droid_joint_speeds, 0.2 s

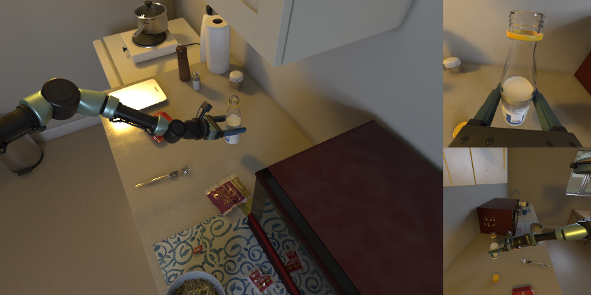R joints -38 86 124 66 3 -29 62, 777 94 119, 92 6 -38, 7 -100 -1, 56. Torso joints 696. Camera 432 -485 833, 27 56 -78, 89 -45 -1

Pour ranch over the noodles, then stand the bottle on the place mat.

[-0.27, 0.33, -0.01, 1.06, 0.07, -0.39, 0.12, 0.44, 0.000]
